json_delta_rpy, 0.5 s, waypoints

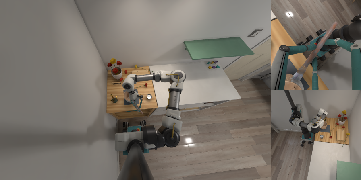R 273 -60 996, -46 -28 -84, -49 87 -2, 35, tips 0 -4 198, 26 16 199, -34 16 200. Base. Camera 72 -10 1852, 42 -3 -91, -8 -100 0

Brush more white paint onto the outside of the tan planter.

{"arm": {"position": {"x": 3.6, "y": 2.1, "z": -68.6}, "rotation": {"roll": 2.6, "pitch": -5.5, "yaw": -0.1}, "grip": 0.21, "thumb": {"thumb_x": 0.0, "thumb_y": 18.3, "thumb_z": -8.1}, "index": {"index_x": -1.4, "index_y": -16.0, "index_z": -2.4}, "middle": {"middle_x": -2.4, "middle_y": -10.3, "middle_z": -1.0}}, "base": {"forward": 0.0, "left": -0.1, "turn_left": 0.0}}
